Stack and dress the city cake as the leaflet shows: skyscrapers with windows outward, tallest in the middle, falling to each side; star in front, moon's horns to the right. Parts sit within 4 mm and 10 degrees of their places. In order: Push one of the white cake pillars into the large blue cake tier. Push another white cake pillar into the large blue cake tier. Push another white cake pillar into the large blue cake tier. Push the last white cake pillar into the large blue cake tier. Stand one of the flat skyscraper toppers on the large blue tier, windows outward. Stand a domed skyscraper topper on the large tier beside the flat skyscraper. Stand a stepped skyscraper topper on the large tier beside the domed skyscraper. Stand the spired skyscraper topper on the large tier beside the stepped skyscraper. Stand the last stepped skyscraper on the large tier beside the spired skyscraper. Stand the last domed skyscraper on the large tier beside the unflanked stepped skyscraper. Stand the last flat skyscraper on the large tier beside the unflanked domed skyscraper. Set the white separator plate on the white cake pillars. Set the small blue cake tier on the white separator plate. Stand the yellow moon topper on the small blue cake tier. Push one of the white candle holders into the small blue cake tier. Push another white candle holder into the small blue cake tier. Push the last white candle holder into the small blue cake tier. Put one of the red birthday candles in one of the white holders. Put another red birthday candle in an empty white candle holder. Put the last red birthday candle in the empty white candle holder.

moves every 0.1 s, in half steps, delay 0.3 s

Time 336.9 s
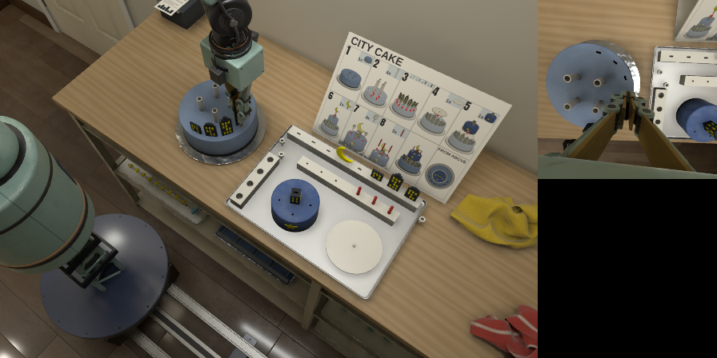C561 R477719423500600500574500433004e436524410

R500512500
R500512500
R500510500
hold
hold
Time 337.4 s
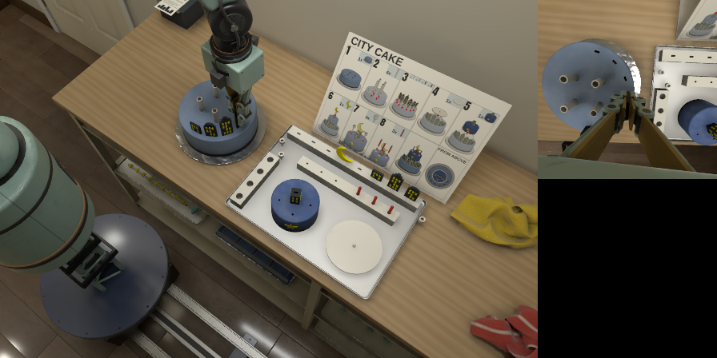C561 R477722423500600500574500433004e438527411

hold
R500500500500500500510
hold
hold
hold
hold
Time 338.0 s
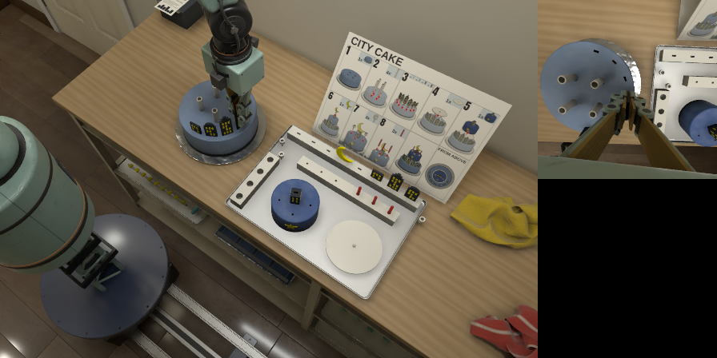C561 R477723423500600500574500433004e439527411

hold
R500478500
R500452500
R500416500
R502396498
R512382494500504502500
